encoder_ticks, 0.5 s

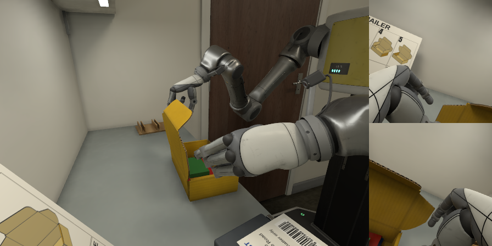R joints 37 12 -19 106 -1 -97 43, 707 -168 159, 16 7 -98, 96 -24 14, 22, tips 14 24 134, 16 77 136, 7 47 80, -11 44 72. L joints 29 35 -23 104 37 -44 77, 747 158 178, 27 -82 -50, -96 -27 -8, 20, tips 14 -26 134, 16 -76 135, 7 -47 80, -11 -44 71. Torso joints 764. Base. Camera 892 441 343, -30 -90 -32, -95 32 -2
2465,2184,1836,3250,2033,949,2540,22,14,24,134,16,77,136,7,47,80,-11,44,72,2382,2446,1781,3234,2471,1552,2921,20,14,-26,134,16,-76,135,7,-47,80,-11,-44,71,764,0,0,2048

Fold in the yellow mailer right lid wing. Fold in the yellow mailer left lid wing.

2399,2191,1971,3287,2192,1113,2658,21,14,25,134,16,76,135,7,47,80,-11,43,72,2391,2388,1803,3217,2394,1495,3008,20,15,-26,134,16,-76,135,7,-47,80,-11,-44,71,764,0,0,2048
